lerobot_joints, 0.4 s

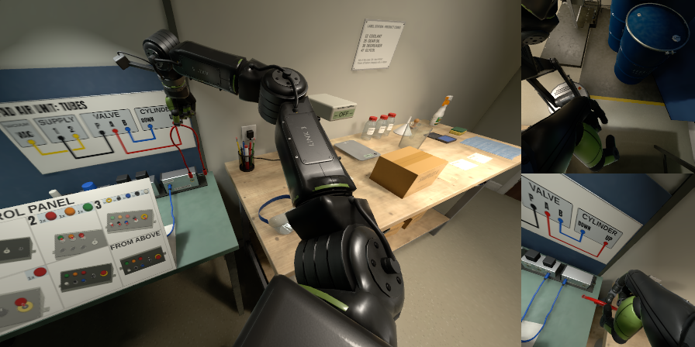R joints 126 42 -114 61 -90 86 -119, 599 -388 360, -5 17 -98, 70 -70 -16, 0, tips 17 36 107, 19 52 109, 7 45 65, -10 42 58, -21 41 53. L joints 149 41 -128 109 118 -104 -123, 399 298 352, 56 39 -73, 82 -14 56, 12, tips 18 -28 106, 17 -66 108, 7 -44 74, -10 -40 66, -21 -39 60. Torso joints 443. Base. Head -56 36. Camera 70 -76 577, 45 -67 -59, -83 -56 0
{"right_j1.pos": 126.1, "right_j2.pos": 41.6, "right_j3.pos": -114.3, "right_j4.pos": 60.7, "right_j5.pos": -89.9, "right_j6.pos": 85.8, "right_j7.pos": -118.6, "right_grip.pos": 0, "right_thumb_x.pos": 17.4, "right_thumb_y.pos": 36.2, "right_thumb_z.pos": 107.1, "right_index_x.pos": 18.8, "right_index_y.pos": 52.2, "right_index_z.pos": 109.0, "right_middle_x.pos": 6.7, "right_middle_y.pos": 44.7, "right_middle_z.pos": 64.8, "right_ring_x.pos": -9.8, "right_ring_y.pos": 41.8, "right_ring_z.pos": 57.9, "right_little_x.pos": -21.4, "right_little_y.pos": 40.7, "right_little_z.pos": 52.8, "left_j1.pos": 149.3, "left_j2.pos": 41.0, "left_j3.pos": -128.2, "left_j4.pos": 108.7, "left_j5.pos": 118.2, "left_j6.pos": -104.3, "left_j7.pos": -122.9, "left_grip.pos": 12, "left_thumb_x.pos": 17.6, "left_thumb_y.pos": -28.2, "left_thumb_z.pos": 106.3, "left_index_x.pos": 17.3, "left_index_y.pos": -66.1, "left_index_z.pos": 107.6, "left_middle_x.pos": 6.5, "left_middle_y.pos": -43.7, "left_middle_z.pos": 73.7, "left_ring_x.pos": -9.9, "left_ring_y.pos": -40.2, "left_ring_z.pos": 65.8, "left_little_x.pos": -21.4, "left_little_y.pos": -38.7, "left_little_z.pos": 59.6, "t1.pos": 442.9, "forward.pos": 0.0, "left.pos": 0.0, "turn_left.pos": 0.0, "pan.pos": -56.3, "tilt.pos": 36.3}

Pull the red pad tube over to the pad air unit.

{"right_j1.pos": 126.3, "right_j2.pos": 42.0, "right_j3.pos": -114.3, "right_j4.pos": 61.0, "right_j5.pos": -89.9, "right_j6.pos": 85.8, "right_j7.pos": -118.7, "right_grip.pos": 0, "right_thumb_x.pos": 17.8, "right_thumb_y.pos": 41.4, "right_thumb_z.pos": 104.7, "right_index_x.pos": 19.5, "right_index_y.pos": 47.0, "right_index_z.pos": 105.7, "right_middle_x.pos": 6.6, "right_middle_y.pos": 44.8, "right_middle_z.pos": 65.1, "right_ring_x.pos": -9.9, "right_ring_y.pos": 41.9, "right_ring_z.pos": 57.8, "right_little_x.pos": -21.1, "right_little_y.pos": 40.7, "right_little_z.pos": 52.9, "left_j1.pos": 149.5, "left_j2.pos": 40.8, "left_j3.pos": -128.0, "left_j4.pos": 108.9, "left_j5.pos": 118.5, "left_j6.pos": -104.4, "left_j7.pos": -122.5, "left_grip.pos": 12, "left_thumb_x.pos": 17.6, "left_thumb_y.pos": -28.1, "left_thumb_z.pos": 106.3, "left_index_x.pos": 17.1, "left_index_y.pos": -66.6, "left_index_z.pos": 107.5, "left_middle_x.pos": 6.5, "left_middle_y.pos": -43.6, "left_middle_z.pos": 73.0, "left_ring_x.pos": -9.9, "left_ring_y.pos": -40.9, "left_ring_z.pos": 65.4, "left_little_x.pos": -21.2, "left_little_y.pos": -38.7, "left_little_z.pos": 59.7, "t1.pos": 442.9, "forward.pos": 0.4, "left.pos": 0.8, "turn_left.pos": 0.0, "pan.pos": -56.1, "tilt.pos": 36.3}
